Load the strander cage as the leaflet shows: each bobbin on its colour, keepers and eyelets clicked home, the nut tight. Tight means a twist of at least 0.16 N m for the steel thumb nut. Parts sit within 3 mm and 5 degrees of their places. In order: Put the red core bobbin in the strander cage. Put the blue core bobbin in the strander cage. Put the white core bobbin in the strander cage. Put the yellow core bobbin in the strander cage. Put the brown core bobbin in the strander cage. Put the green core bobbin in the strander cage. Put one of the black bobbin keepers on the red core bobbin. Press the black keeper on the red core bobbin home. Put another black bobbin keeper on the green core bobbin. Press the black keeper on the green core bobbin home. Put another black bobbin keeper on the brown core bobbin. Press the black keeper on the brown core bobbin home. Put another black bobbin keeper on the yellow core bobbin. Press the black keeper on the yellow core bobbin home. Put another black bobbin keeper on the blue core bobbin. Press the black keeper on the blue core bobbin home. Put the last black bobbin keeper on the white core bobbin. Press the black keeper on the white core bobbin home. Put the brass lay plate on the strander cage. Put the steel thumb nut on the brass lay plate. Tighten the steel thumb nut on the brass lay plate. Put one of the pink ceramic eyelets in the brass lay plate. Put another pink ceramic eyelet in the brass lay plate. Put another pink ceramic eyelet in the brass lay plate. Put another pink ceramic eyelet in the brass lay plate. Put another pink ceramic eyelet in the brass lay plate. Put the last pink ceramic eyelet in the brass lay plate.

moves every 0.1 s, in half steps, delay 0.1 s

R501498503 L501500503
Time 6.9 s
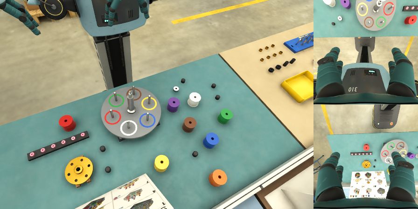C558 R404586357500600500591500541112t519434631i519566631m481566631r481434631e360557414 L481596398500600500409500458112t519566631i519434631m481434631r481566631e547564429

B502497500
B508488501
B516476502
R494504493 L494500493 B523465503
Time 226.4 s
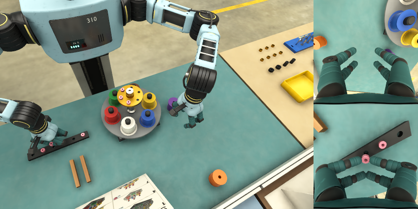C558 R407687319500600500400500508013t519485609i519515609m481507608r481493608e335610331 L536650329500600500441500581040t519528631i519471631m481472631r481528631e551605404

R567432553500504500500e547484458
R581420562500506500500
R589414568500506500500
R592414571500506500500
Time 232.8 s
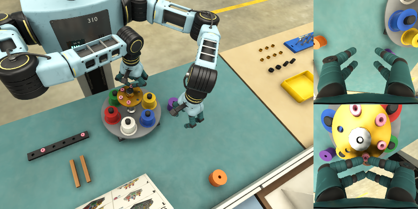C558 R485652368500600500403500523008t519488608i519512607m481508609r481493609e422593325 L536650329499600500441499581040t519528631i519471631m481472631r481528631e551605404

R437442462500484500500
R411458443500480500500i500503501
R392480431499478502500
R381504425499476502500i500501501
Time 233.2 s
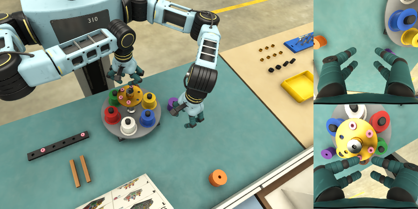C558 R478644363501600500401501516021t519481609i519518608m481518609r481482609e413590321 L536650329499600500441499581040t519528631i519471631m481472631r481528631e551605404

R378518422499476502500
R376528421499476502500
R378534422499476502500
R378540422499476502500
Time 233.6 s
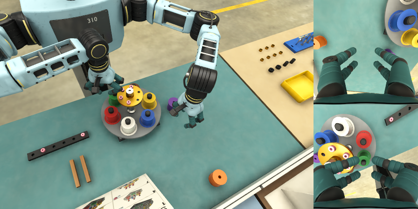C558 R459646351501600500400501503022t519481609i519519609m481520609r481481609e392593313 L536650329499600500441499581040t519528631i519471631m481472631r481528631e551605404

R380544422500476504500
R382550423499476504500e354532522
R383554426499476504500e355528535
R382558428499476502500
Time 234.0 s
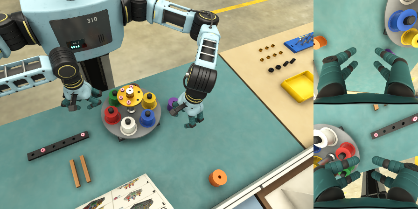C558 R441652338501600500401501490022t519481609i519519609m481520609r481481609e368599313 L536650329499600500441499581040t519528631i519471631m481472631r481528631e551605404

R383562432499476502500
R383566436499476502500
R384570441499476502500
R384574445499476502500
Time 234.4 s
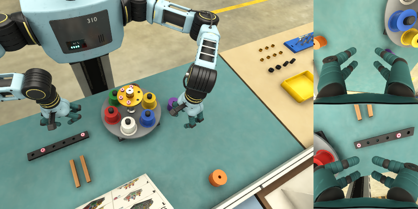C558 R423662326501600500403501477022t519481609i519519609m481520609r481481609e346604322 L536650329499600500441499581040t519528631i519471631m481472631r481528631e551606404

R385578448499476502500
R390582452497478501500
R400582458497478501500
R422574469497482501500
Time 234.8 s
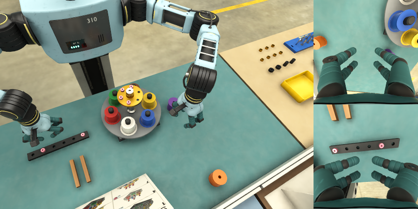C558 R405674318501600501407501464022t519481609i519519609m481520609r481481609e331608335 L536650329499600500441499581040t519528631i519471631m481472631r481528631e551606404

R447560481497486501500
R471538491
R488518497499496502500
R496506500
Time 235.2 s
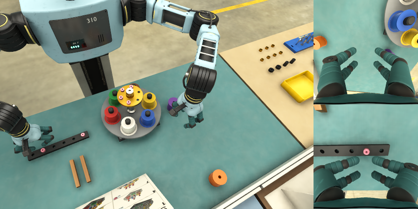C558 R395685313501600500410501457022t519481609i519519609m481520609r481481609e326609341 L536650329500600500441499581040t519528631i519471631m481472631r481528631e551606404

hold
hold
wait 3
R503500503
hold
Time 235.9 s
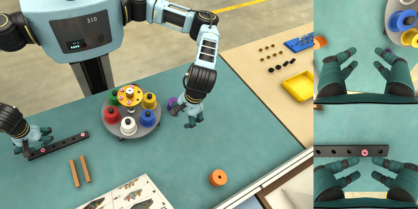C558 R394685313500600500410500456022t519481609i519519609m481520609r481481609e326609341 L536650329500600500441500581040t519528631i519471631m481472631r481528631e551606404

hold
R501498503
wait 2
R501514503
R501528503
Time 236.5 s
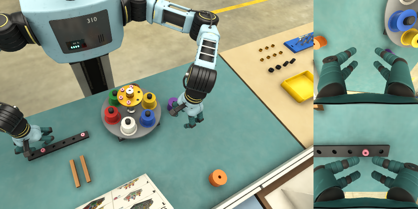C558 R395686313500600500410500456022t519481609i519519609m481520609r481481609e326609341 L536650329500600500441500581040t519528631i519471631m481472631r481528631e551606404

R501540503
R499542502
R499534502498500499500
R499524502
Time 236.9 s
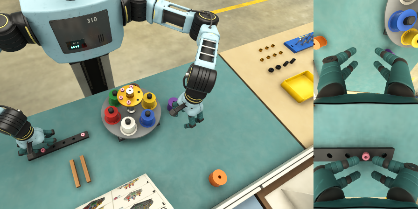C558 R395692313500600500410500456022t519481609i519519609m481520609r481481609e328610339 L536650329500600500441500581040t519528631i519471631m481472631r481528631e551606404

hold
R499506502
hold
hold
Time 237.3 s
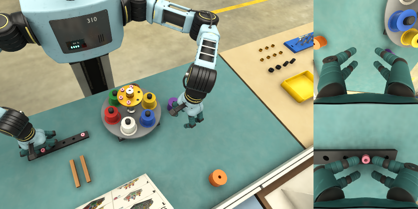C558 R395694313500600500410500456022t519481609i519519609m481520609r481481609e328611339 L536650329500600500441500581040t519528631i519471631m481472631r481528631e551606404

hold
Rt500505501i500495501m500495500r500505500
hold
Rt500505500m500495500r500505500
Rt500505500i500495500m500495500r500505500
Rt500499500i500501500m500495500r500505500
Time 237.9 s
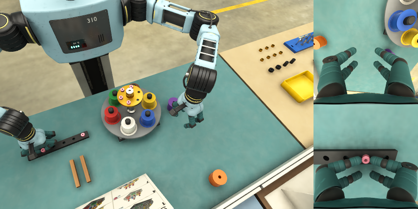C558 R395694313500600499410500456013t519485609i519515609m481515609r481485609e328611339 L536650329500600500441500581040t519528631i519471631m481472631r481528631e551606404

Rt500499500i500501500m500495500r500505500
Rm500495500r500505500
Rm500495500r500505500
R499498504m500495500r500505500
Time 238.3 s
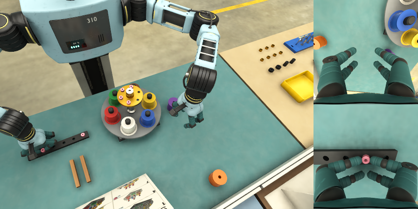C558 R395694313500600499410500456014t519486609i519515609m481510609r481490609e328611339 L536650329500600500441499581040t519528631i519471631m481472631r481528631e551606404

R499490504t500501500i500499500m500499499r500501499
R499482502i500498499
R501476503t500502499i500497499m500499498r500501498
R501472503
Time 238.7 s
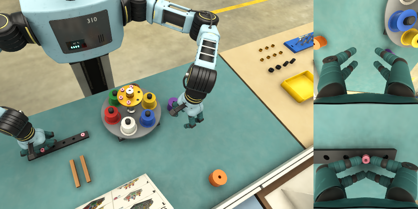C558 R395693313500600500410500456014t519486609i519516609m481507609r481493609e328610339 L536650329500600500441499581040t519528631i519471631m481472631r481528631e551606404

R501472503
R499476502
hold
hold
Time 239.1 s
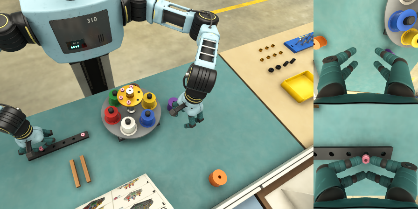C558 R395689313500600500410500456013t519486609i519515609m481507608r481493608e327609340 L536650329500600500441499581040t519528631i519471631m481472631r481528631e551606404

hold
hold
R517488511500508500500
R538476519500518500500
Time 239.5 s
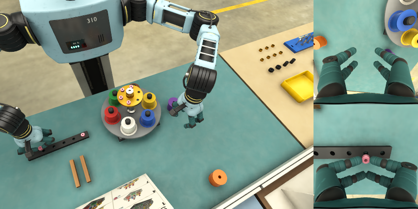C558 R395688313500600500410500456013t519486609i519515609m481507608r481493608e327609340 L536650329500600500441499581040t519528631i519471631m481472631r481528631e551606404

R568458534500532500500e536496454
R592444545500544500500
R607434555500552500500
R614430560500556500500
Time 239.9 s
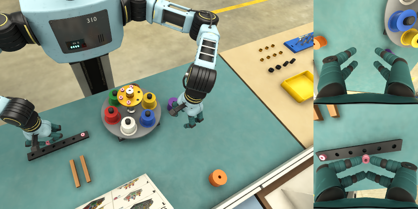C558 R406681318500600500404500473013t519486609i519515609m481507608r481493608e331609335 L536650329500600500441500581040t519528631i519471631m481472631r481528631e551605404

R618426562500558500500
R619426562500560500500e622480419
R619426564502560501500
R619424562502560501500
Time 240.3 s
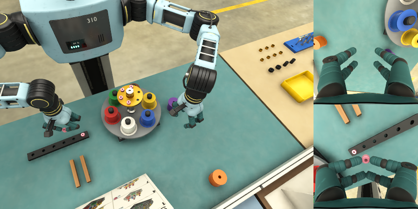C558 R425670328500600499400500505013t519486609i519515609m481507608r481493608e347608322 L536650329500600500441500581040t519528631i519471631m481472631r481528631e551606404

R619424562503558499500
R621424563501558498500
R619424564501558498500
R621426563501560498500
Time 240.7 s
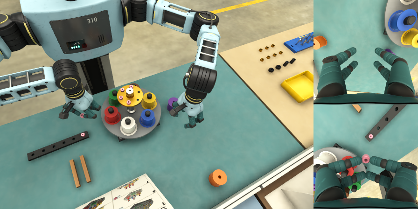C558 R444658337499600500407499536012t519486609i519515609m481507608r481493608e369603313 L536650329500600500441499581040t519528631i519471631m481472631r481528631e551606404

R622428561501560498500
R625432560501560498500
R625434558501560498500
R628440557501558498500
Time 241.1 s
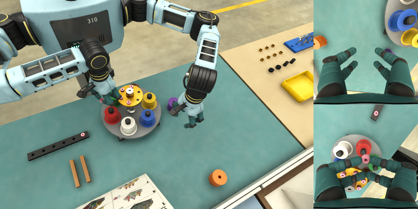C558 R464646346499600500424499565012t519486609i519515609m481507608r481493608e393596313 L536650329500600500441499581040t519528631i519471631m481472631r481528631e551606404

R631448556499558497500
R631464554499558497500
R618502549499558497500
R599538539500554496500
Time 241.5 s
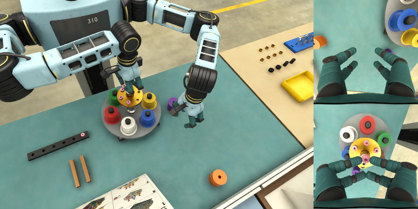C558 R485639355498600500448499586012t519486609i519515609m481507608r481493608e415590322 L536650329499600500441499581040t519528631i519471631m481472631r481528631e551606404

R565558526500544496500
R536560512500532496500
R514542503500520496500
hold
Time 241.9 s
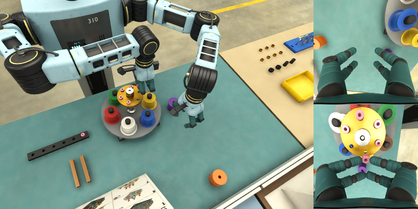C558 R496647360499600501470499595012t519486609i519515609m481507608r481493608e426592329 L536650329499600500441499581040t519528631i519471631m481472631r481528631e551606404

hold
hold
hold
hold
hold
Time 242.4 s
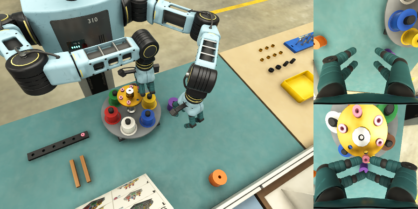C558 R497649360500600500472500596012t519486609i519515609m481507608r481493608e426594329 L536650329499600500441499581040t519528631i519471631m481472631r481528631e551606404

R496500500
R494500500
hold
R494500498
hold
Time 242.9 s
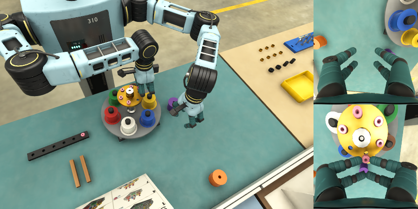C558 R496649359500600500472500596012t519486609i519515609m481507608r481493608e426594329 L536650329499600500441499581040t519528631i519471631m481472631r481528631e551606404

hold
hold
R497506503
R497514503
R497518503
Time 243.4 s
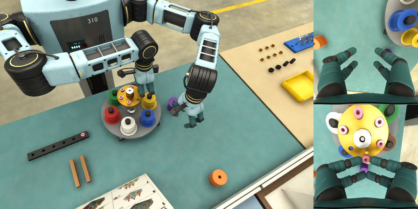C558 R496649359500600500472500596012t519486609i519515609m481507608r481493608e426594328 L536650329499600500441499581040t519528631i519471631m481472631r481528631e551606404

R497518503498500499500
R497518503
R497516501
R497514501
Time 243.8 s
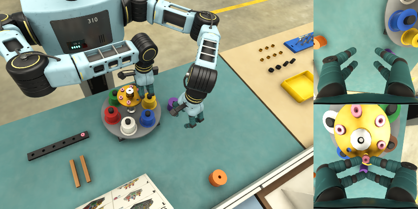C558 R496652359500600500472500596012t519486609i519515609m481507608r481493608e426595328 L536650329499600500441499581040t519528631i519471631m481472631r481528631e551606404

R497512501
hold
hold
hold
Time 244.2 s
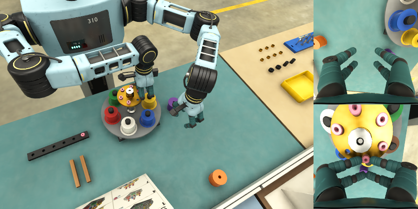C558 R496654359500600500472500596012t519486609i519515609m481507608r481493608e426596328 L536650329499600500441499581040t519528631i519471631m481472631r481528631e551606404

hold
hold
R497504501t500502499i500495497m500497498r500503498
R497506501t500504498i500493495m500494496r500506496
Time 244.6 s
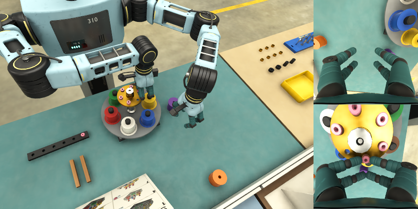C558 R496654360500600500472500596012t519486608i519515609m481507608r481493608e426596328 L536650329499600500441499581040t519528631i519471631m481472631r481528631e551606404

R496506500t500505497i500492494m500493495r500507495
Rt500505498i500493496
R497500501
R497494501
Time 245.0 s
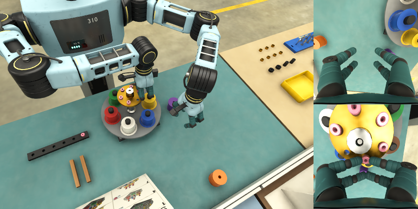C558 R496655360500600500472500596010t519487608i519513607m481506608r481494608e426596328 L536650329499600500441499581040t519528631i519471631m481472631r481528631e551606404

R497490501i500493496
R497488501
hold
Rt500503499i500495498m500496498r500504498
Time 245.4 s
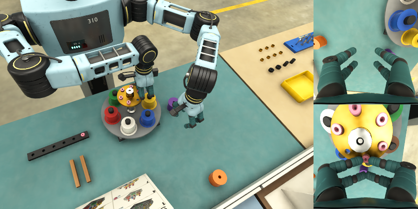C558 R496654360500600500472500596007t519489608i519512607m481506608r481494608e426596328 L536650329499600500441499581040t519528631i519471631m481472631r481528631e551606404

Rt500501500i500498500m500497499r500503499
hold
R496498500
Rm500496498r500504498
Rm500497498r500503498
Ri500499500m500499500r500501500
R496494500500502500500t500499500i500501500m500501500r500499500
R494480500500506500500t500496500i500503500m500503500r500497500
